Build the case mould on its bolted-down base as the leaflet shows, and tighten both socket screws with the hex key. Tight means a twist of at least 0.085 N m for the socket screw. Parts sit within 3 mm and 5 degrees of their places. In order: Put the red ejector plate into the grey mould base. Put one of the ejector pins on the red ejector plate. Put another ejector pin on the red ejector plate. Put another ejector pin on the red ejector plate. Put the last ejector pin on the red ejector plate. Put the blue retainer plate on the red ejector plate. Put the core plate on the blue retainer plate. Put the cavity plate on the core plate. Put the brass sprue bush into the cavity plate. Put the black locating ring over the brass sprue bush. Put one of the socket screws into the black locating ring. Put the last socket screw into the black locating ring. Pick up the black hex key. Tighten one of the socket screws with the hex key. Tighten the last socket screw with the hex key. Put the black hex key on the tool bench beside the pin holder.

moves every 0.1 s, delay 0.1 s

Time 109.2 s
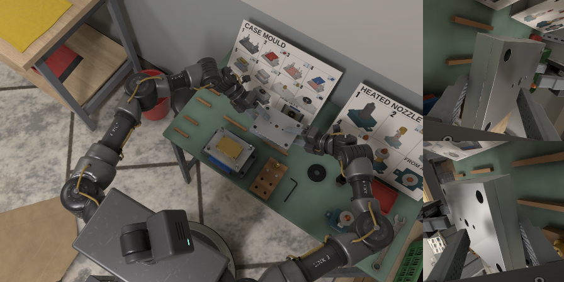C568 R565802375433559545548581467061e603747280 L542802391568558455549419468061e439751394

R455494486e505505487 L458495485e452503511
R455496486501500501500e504504491 L459495484e454504508
R455496485501501501500 L458495484e454505506
R454496485 L457495484500502499500e455502503
R454495486 L458496484
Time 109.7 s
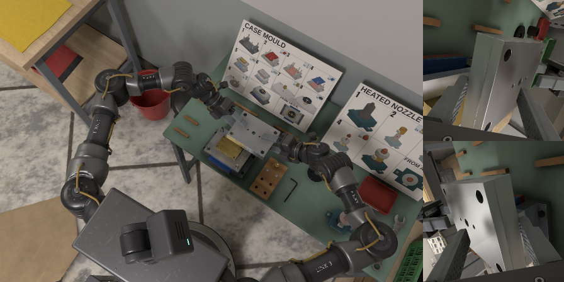C568 R543802368433558546547581466061e605750274 L520801384567558454549419467061e414754399

R457496486501500501500 L460496485
R460497487 L464497486499501498500
R469501490 L473500488
R479504494 L482504492
R489507497501500501500 L493505495500501499500
